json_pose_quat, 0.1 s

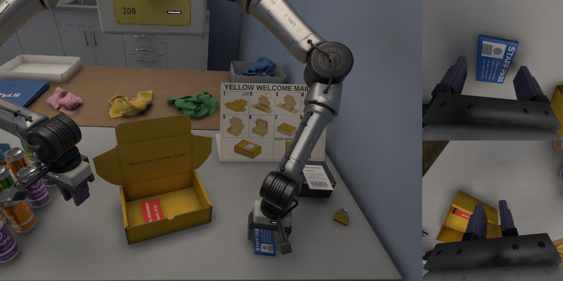R 432 -196 163, 0 0 -100, -54 -84 0, 24. L 499 289 33, 0 0 -100, -24 -97 0, 80. Base. Camera 907 41 664, -80 14 -59, 14 99 6
{"right": {"position": [0.432, -0.196, 0.163], "rotation": [0.000, -0.960, 0.279, 0.002], "gripper": 0.024}, "left": {"position": [0.499, 0.289, 0.033], "rotation": [0.000, 0.993, -0.122, 0.002], "gripper": 0.080}, "base": [0.000, 0.000, 0.000]}

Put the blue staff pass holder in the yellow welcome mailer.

{"right": {"position": [0.431, -0.196, 0.163]}, "left": {"position": [0.499, 0.288, 0.016], "rotation": [0.000, 0.993, -0.118, 0.002]}}
